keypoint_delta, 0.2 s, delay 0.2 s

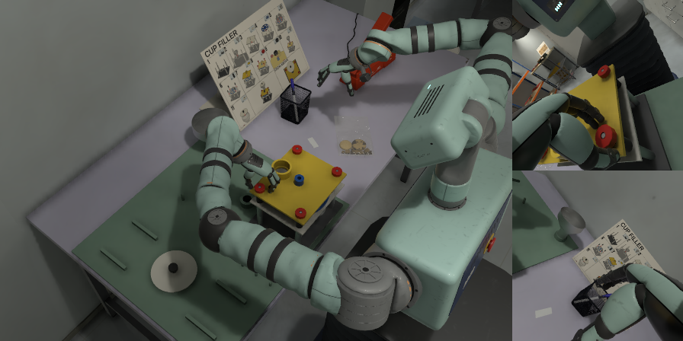R 222 992 1115, 0 100 -1, -88 1 47, 81, tips 13 -10 103, 18 89 104, 3 90 105. L -1 1056 800, -1 100 0, -99 -1 15, 39, tips 13 -13 104, 20 -65 105, 6 -65 106. Base. Camera 1993, -1 78 63, 100 1 0

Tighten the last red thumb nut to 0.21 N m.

R499499499501501500501501500t500500500i500500500 L497500498516501462489500541t500501500i500499500m500500500 B500500500
